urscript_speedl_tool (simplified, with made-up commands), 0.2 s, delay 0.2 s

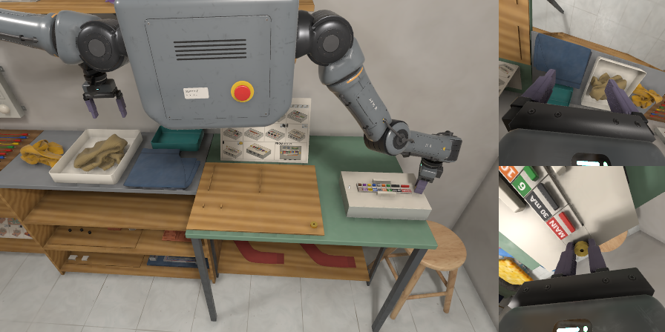R 645 846 857, 1 100 1, 45 -1 89, 26. L -522 549 966, 0 100 0, -100 0 -2, 94. Base. Camera 926, -2 64 77, 100 3 0

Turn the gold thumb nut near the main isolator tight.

right: speedl(in_tool([0.000, 0.001, 0.000, 0.05, -0.03, 1.92]), a=5)
right: rq_move(255)
left: speedl(in_tool([0.000, 0.000, 0.000, 0.00, 0.00, 0.00]), a=5)
left: rq_move(0)
set_base([0.000, 0.000, 0.00])
